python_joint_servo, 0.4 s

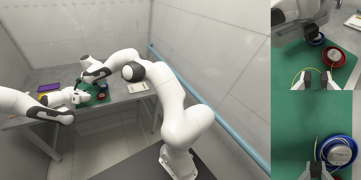R joints 5 58 25 67 -36 59 -124, 790 -105 44, 11 -12 -99, -33 -94 8, 0. L joints -6 51 27 109 -51 -32 -176, 674 0 98, 50 -74 -46, -83 -56 0, 16. Camera -89 -38 719, 66 -33 -67, -45 -89 0
right.servo_j([0.082, 1.020, 0.444, 1.163, -0.624, 1.024, -2.158])
right.gripper.move(0.000)
left.servo_j([-0.098, 0.894, 0.478, 1.895, -0.891, -0.557, -3.071])
left.gripper.move(0.016)

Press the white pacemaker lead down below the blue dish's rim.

right.servo_j([0.123, 1.052, 0.412, 1.074, -0.595, 1.113, -2.042])
